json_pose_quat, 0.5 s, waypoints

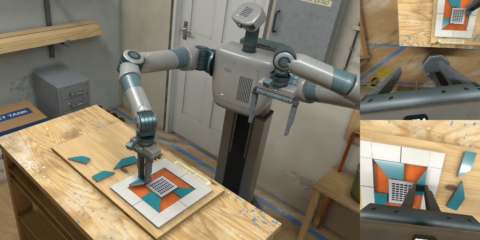R 695 -96 53, 0 0 -100, -19 -98 0, 27. L 444 275 328, 0 0 -100, 0 -100 0, 128. Camera 1594 582 974, -74 -44 -50, -55 83 8
{"right": {"position": [0.695, -0.096, 0.053], "rotation": [0.000, -0.995, 0.096, 0.002], "gripper": 0.027}, "left": {"position": [0.444, 0.275, 0.328], "rotation": [0.000, 1.000, 0.000, -0.001], "gripper": 0.128}}

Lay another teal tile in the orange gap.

{"right": {"position": [0.695, -0.096, 0.042], "gripper": 0.021}}
